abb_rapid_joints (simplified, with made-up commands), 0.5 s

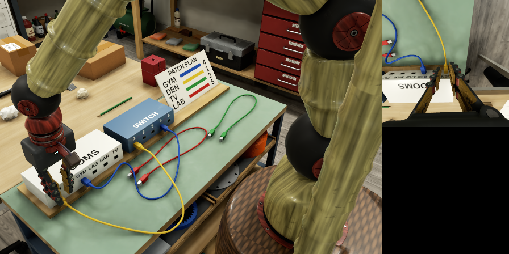R joints -30 7 39 95 -7 34 35, 513 256 83, 13 -1 -99, 0 100 -1, 22. Torso joints 128. Base. Camera -49 496 670, 48 -64 -60, -79 -61 0
MoveAbsJ [-29.9,6.6,38.7,94.6,-7.0,34.0,35.3], v10, fine, tool0;
g_MoveTo 22.3;
Set_torso [128.4];
Set_base [0.0,0.0,0.0];

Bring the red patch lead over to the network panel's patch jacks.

MoveAbsJ [-20.3,0.5,37.7,100.3,-2.4,37.5,22.4], v200, fine, tool0;
g_MoveTo 25.4;
Set_base [0.1,0.0,0.0];
